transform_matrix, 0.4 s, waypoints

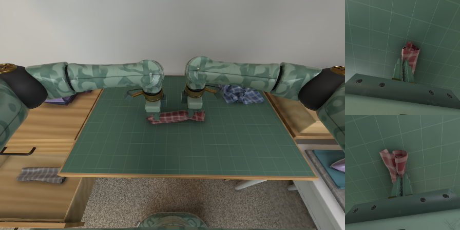R 527 -77 851, 1 1 -100, -100 1 -1, 4. L 512 66 849, 1 -1 -100, 100 -1 1, 4. Base. Head 0 52. Camera 178 0 1280, 62 0 -78, 0 -100 0
right matrix: -0.007 -1.000 0.008 0.527 -1.000 0.007 0.006 -0.077 -0.007 -0.008 -1.000 0.851; gripper: 0.004
left matrix: 0.008 1.000 0.006 0.512 1.000 -0.008 -0.005 0.066 -0.005 0.006 -1.000 0.849; gripper: 0.004
base: 0.000 0.000 0.000
head: 0.002 0.901

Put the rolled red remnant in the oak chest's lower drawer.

right matrix: -0.007 -1.000 0.011 0.472 -1.000 0.007 0.009 -0.076 -0.009 -0.011 -1.000 0.890; gripper: 0.006
left matrix: 0.008 1.000 0.000 0.462 1.000 -0.008 0.001 0.067 0.001 0.000 -1.000 0.888; gripper: 0.000
head: 0.002 0.902
